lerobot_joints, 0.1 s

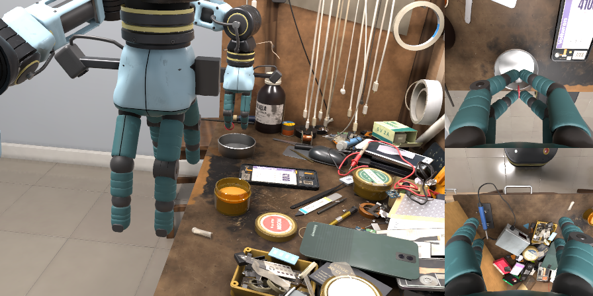R joints 130 29 -107 92 -56 94 149, 449 -100 218, 0 0 -100, 0 100 0, 112, tips 19 -66 131, 19 66 131, -19 66 131, -19 -66 131. L joints -42 118 35 88 -69 81 -76, 482 428 79, 0 0 -100, 0 -100 0, 0, tips 19 7 131, 19 -7 130, -19 -7 131, -19 9 130. Torso joints 521. Camera 543 -437 417, -9 90 -43, 99 12 4
{"right_j1.pos": 129.8, "right_j2.pos": 29.3, "right_j3.pos": -106.5, "right_j4.pos": 91.8, "right_j5.pos": -55.9, "right_j6.pos": 93.7, "right_j7.pos": 148.6, "right_grip.pos": 100, "right_thumb_x.pos": 18.6, "right_thumb_y.pos": -65.9, "right_thumb_z.pos": 131.2, "right_index_x.pos": 18.6, "right_index_y.pos": 65.7, "right_index_z.pos": 131.2, "right_middle_x.pos": -18.6, "right_middle_y.pos": 65.7, "right_middle_z.pos": 131.2, "right_ring_x.pos": -18.6, "right_ring_y.pos": -65.7, "right_ring_z.pos": 131.2, "left_j1.pos": -41.5, "left_j2.pos": 117.5, "left_j3.pos": 34.5, "left_j4.pos": 88.0, "left_j5.pos": -69.3, "left_j6.pos": 80.9, "left_j7.pos": -76.3, "left_grip.pos": 0, "left_thumb_x.pos": 18.6, "left_thumb_y.pos": 7.3, "left_thumb_z.pos": 130.8, "left_index_x.pos": 18.6, "left_index_y.pos": -6.8, "left_index_z.pos": 130.2, "left_middle_x.pos": -18.6, "left_middle_y.pos": -7.3, "left_middle_z.pos": 130.8, "left_ring_x.pos": -18.6, "left_ring_y.pos": 8.5, "left_ring_z.pos": 130.2, "t1.pos": 520.7}

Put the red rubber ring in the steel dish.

{"right_j1.pos": 129.8, "right_j2.pos": 29.2, "right_j3.pos": -106.5, "right_j4.pos": 91.8, "right_j5.pos": -55.9, "right_j6.pos": 93.7, "right_j7.pos": 148.6, "right_grip.pos": 100, "right_thumb_x.pos": 18.6, "right_thumb_y.pos": -65.8, "right_thumb_z.pos": 131.2, "right_index_x.pos": 18.6, "right_index_y.pos": 65.7, "right_index_z.pos": 131.2, "right_middle_x.pos": -18.6, "right_middle_y.pos": 65.7, "right_middle_z.pos": 131.2, "right_ring_x.pos": -18.6, "right_ring_y.pos": -65.7, "right_ring_z.pos": 131.2, "left_j1.pos": -46.1, "left_j2.pos": 118.5, "left_j3.pos": 33.7, "left_j4.pos": 88.2, "left_j5.pos": -69.7, "left_j6.pos": 75.6, "left_j7.pos": -75.7, "left_grip.pos": 0, "left_thumb_x.pos": 18.6, "left_thumb_y.pos": 6.8, "left_thumb_z.pos": 131.2, "left_index_x.pos": 18.6, "left_index_y.pos": -5.1, "left_index_z.pos": 129.9, "left_middle_x.pos": -18.6, "left_middle_y.pos": -5.2, "left_middle_z.pos": 129.9, "left_ring_x.pos": -18.6, "left_ring_y.pos": 6.9, "left_ring_z.pos": 130.0, "t1.pos": 520.7}
